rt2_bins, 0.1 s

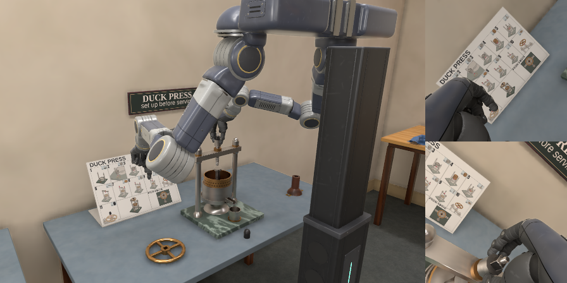R 509 -83 354, 0 1 -100, 100 -3 0, 22, tips 15 28 124, 24 66 126, 5 64 125, -10 42 56, -22 42 51. L 500 262 288, 0 0 -100, -95 30 0, 31, tips 15 -15 124, 15 -78 125, 7 -44 74, -10 -40 66, -21 -40 59. Base. Camera -518 770 740, 75 -60 -28, -62 -78 2

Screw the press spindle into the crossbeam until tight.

0 128 128 128 127 129 88 235 128 128 128 128 128 128 128 128 128 128 128 128 128 128 128 128 128 128 128 128 128 172 128 128 128 128 128 128 128 128 128 128 128 128 128 128 128 128 128 128
